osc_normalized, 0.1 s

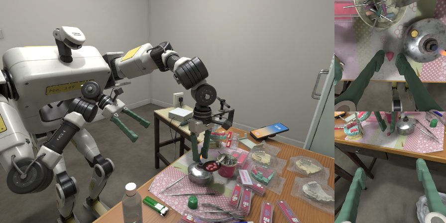R 559 92 106, 75 34 -57, 42 -91 0, 110. L 786 191 35, 5 -1 -100, -13 -99 0, 26. Camera 1070 -345 453, -60 71 -37, 76 65 1

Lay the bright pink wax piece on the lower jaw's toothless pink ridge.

[0.000, 0.000, 0.000, 0.000, 0.000, 0.000, -0.78, 0.006, -0.002, -0.019, 0.000, 0.000, 0.000, 0.58]
